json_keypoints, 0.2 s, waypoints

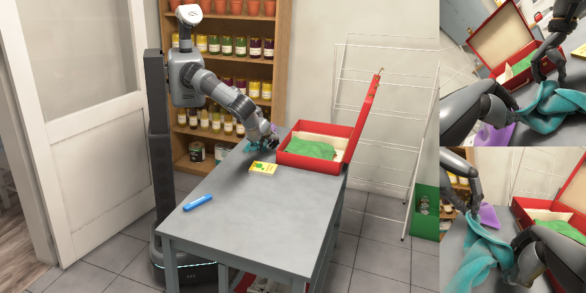R 453 -74 849, -17 38 -91, 91 41 0, 40, tips 17 19 124, 26 75 125, 6 75 125, -15 75 121. L 434 73 907, 15 -8 -99, -92 36 -17, 0, tips 17 -40 124, 24 -57 125, 6 -52 125, -13 -47 121. Base. Camera -27 -1876 1748, 11 89 -44, 99 -13 -2
{"right": {"points": [474.2, -119.2, 957.7, 426.1, -86.0, 848.7, 480.7, -61.3, 848.6], "thumb": [16.8, 18.7, 123.6], "index": [26.1, 75.4, 124.9], "middle": [5.6, 75.0, 124.6], "ring": [-15.1, 75.0, 120.9]}, "left": {"points": [415.6, 82.0, 1025.5, 424.5, 76.3, 905.5, 442.8, 69.1, 908.9], "thumb": [16.6, -39.7, 123.9], "index": [24.3, -56.7, 124.9], "middle": [5.6, -51.7, 124.8], "ring": [-12.6, -47.2, 121.2]}, "base": [0.0, 0.0, 0.000]}

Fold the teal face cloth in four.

{"right": {"points": [472.4, -116.1, 953.9, 424.4, -82.8, 845.0, 478.7, -58.3, 844.9], "thumb": [16.9, 18.6, 123.6], "index": [26.2, 75.0, 124.6], "middle": [5.6, 75.3, 124.6], "ring": [-15.2, 74.8, 120.9]}, "left": {"points": [415.5, 82.1, 1025.5, 424.4, 76.4, 905.5, 442.7, 69.2, 908.9], "thumb": [21.0, -71.9, 108.1], "index": [22.4, -37.6, 116.2], "middle": [5.6, -41.3, 119.4], "ring": [-12.9, -47.7, 121.1]}}
